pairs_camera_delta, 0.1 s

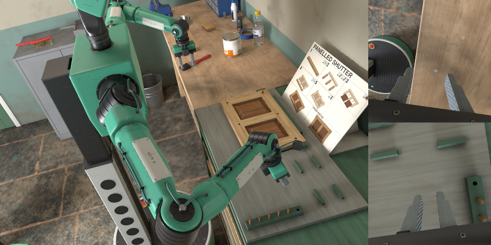R 337 192 1082, 49 62 61, 20 60 -77, 22. L 18 -306 1682, 18 75 64, 96 -27 4, 50. Base. Camera 1870, -18 -75 -64

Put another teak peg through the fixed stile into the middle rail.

R: position x=-3 y=+33 z=-37 rotation rx=-0.1 ry=+0.0 rz=+0.1 | L: position x=+0 y=+0 z=+0 | base forward=+0 left=+0 turn_left=+0.0
